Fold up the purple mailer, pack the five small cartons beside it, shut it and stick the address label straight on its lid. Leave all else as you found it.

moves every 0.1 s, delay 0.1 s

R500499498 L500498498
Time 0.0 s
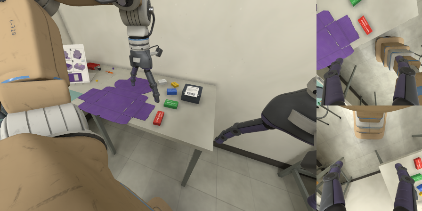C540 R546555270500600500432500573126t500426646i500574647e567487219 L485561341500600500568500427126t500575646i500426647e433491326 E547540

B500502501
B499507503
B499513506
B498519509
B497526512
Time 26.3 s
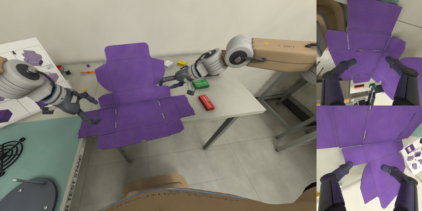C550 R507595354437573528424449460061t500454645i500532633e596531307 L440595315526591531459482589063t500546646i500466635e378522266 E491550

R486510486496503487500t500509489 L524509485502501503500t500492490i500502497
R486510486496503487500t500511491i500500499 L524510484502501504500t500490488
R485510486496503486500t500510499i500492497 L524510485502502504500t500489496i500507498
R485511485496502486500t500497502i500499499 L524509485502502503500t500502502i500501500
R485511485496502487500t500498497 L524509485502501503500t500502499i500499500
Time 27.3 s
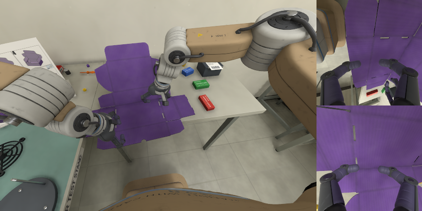C550 R493608340482597518404487474032t500473631i500522628e551525309 L465607300517591537465470589042t500531632i500473629e411520285 E491550

R489513488497502490500t500497499i500509503 L522513487503501504500e548497509
R493515492499501493500 L518517489504500503500e544505507
R497514496 L512521494506500502500e541508504
R500513498500500499500 L507522499507500502500
R501510498 L502515508506500501500
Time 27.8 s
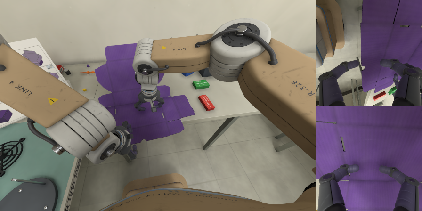C550 R489616336496599515403500476044t500469630i500530630e538530305 L474617296512589544468461587046t500532630i500469630e435522289 E491550

R501507499 L498509515
R500506499 L496503516501500500500
R500508499 L496500513
Ri500500502 L498499508
hold
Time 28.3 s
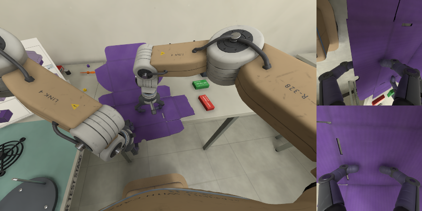C550 R489619336496599515403500476044t500469628i500530629e537531305 L473621303511587548469458585046t500532630i500469630e430525290 E491550

Ri500500503
Rt500501503
Ri500501504 L500496499
Rt500501504 L501484500498501498500
Rt500501504i500501505 L501472502496502495500
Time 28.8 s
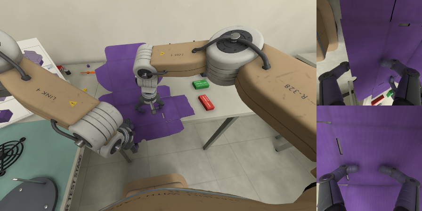C550 R489619336496599515403500476044t500469629i500530629e537531305 L473618304512588547468459586047t500532630i500469631e427523290 E491550

Rt500501504 L499468508494503493500
L497470515493503493500
L496473522493503492500i500504498
L495478527492503492500i500506497e461497487
Rt500502503 L494487532490504493500i500508497e474503491
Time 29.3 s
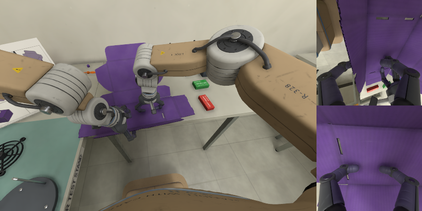C550 R489618337496599515403500477044t500469630i500530630e538531305 L472605313526590535469474591052t500532630i500464632e406518284 E491550

L494495536488505494500e484508496
Ri500502504 L494505536487505495500i500510497e498514503
R501509498t500501503 L495511530488504496500i500510497e508514507
L499501504499500499500i500511496
R501509498500500500500 L504489477511495503500
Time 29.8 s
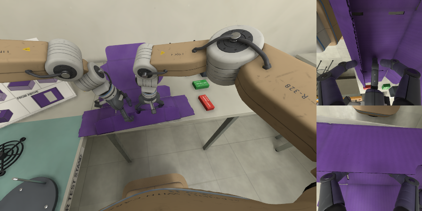C550 R489618336496599515403499477043t500470630i500530630e537531305 L469606325534592517474492596047t500532630i500469630e403522284 E491550

L507492460515494506500i500508498
L506500456513495506500i500505499
L495500464504499498500i500502500
Rt500500503 L481497472495504490500i500497501
L472496476490506486500i500494502
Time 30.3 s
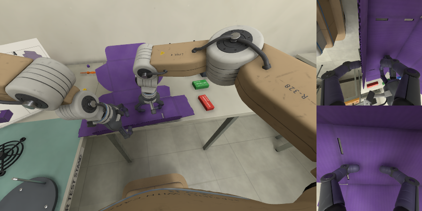C550 R488618337496599515403499477043t500470630i500530630e537531305 L467604307534589531470479593041t500532630i500475628e394521280 E491550

L471495477489507485500e439516458
Ri500502504 L471495478490506485500
Rt500500503 L468496481491504485500i500498501
L459500487492499486500
Ri500503504 L452504494493494487500
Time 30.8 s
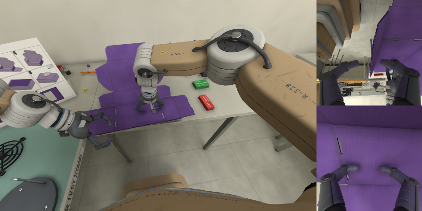C550 R489618337496599515403500477043t500470630i500530630e538531305 L450602296558580515473502596046t500532630i500469630e367530254 E491550

L448507496494491488500
L452506497495491490500
L470503498496494494500
L490501499
Ri500504504
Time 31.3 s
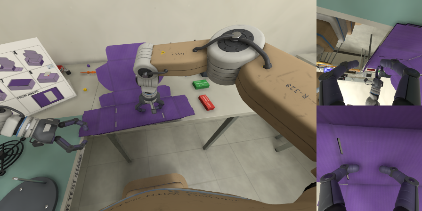C550 R489618337496599515403500477043t500470630i500530630e538531306 L432605295568572516463514592046t500532630i500469631e360536236 E491550

hold
hold
Rt500499503
hold
L502498500
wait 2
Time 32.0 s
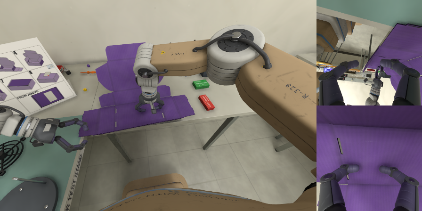C550 R489618337496599515403500477043t500470630i500530630e538531306 L432605295568572516463514592046t500532630i500469631e360536237 E491550

hold
Ri500505505 L491503508505500501500
L483509515509500502500
L487519511510500503500
L499525504509500503500e500506501
L515519505506500501500
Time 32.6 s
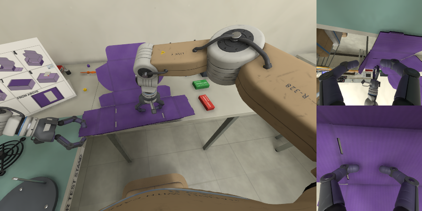C550 R489618337496599515403500477043t500470630i500530630e538531306 L427611300566572524463502593046t500532630i500469631e360538236 E491550

L527508509
Ri500506504 L533503510
L530500509
Rt500499503 L514495511
L498489514501500501500
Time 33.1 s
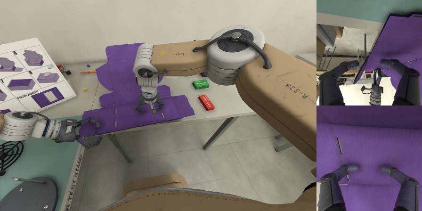C550 R489618337496599515403500477043t500470630i500530630e538531305 L440615305565571526463499593046t500532630i500469631e363540247 E491550

Rt500498503 L494486519503500501500
L498484524506500501500t500497500
L504485524509500502500i500507498
L510486521510500503500t500492498i500516494
Ri500506505 L516489518509500502500t500487495i500525489
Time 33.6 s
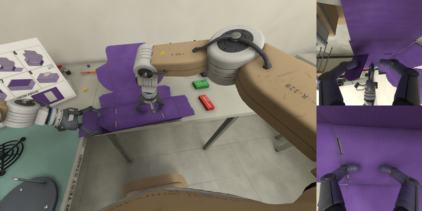C550 R489618337496599515403500477044t500470630i500530630e538531305 L439608316564570533464489593043t500529630i500470630e365538251 E491550

L521492515506499501500t500484493i500525488
L524497510497499499500t500487495i500517493e513495522
L525501505487500497500t500493499i500507501e518495528
L525505500479500496500t500506505i500484512e522496530
Rt500498503i500507505 L525507494475500495500t500506506i500486511
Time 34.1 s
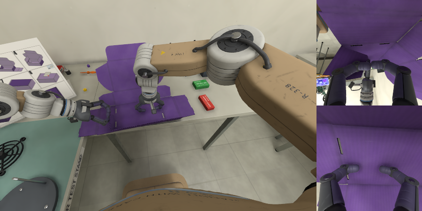C550 R489618337496599515403500477044t500470630i500530630e538531305 L451607322565570529463496593000t500512625i500496621e373536263 E491550

L524506489474500494500i500486509
L524507484475500494500t500499502i500496503
L522508481477500495500t500496500i500504499
L518509481480500496500t500494498i500509496
L511505488488500498500t500494497i500511494
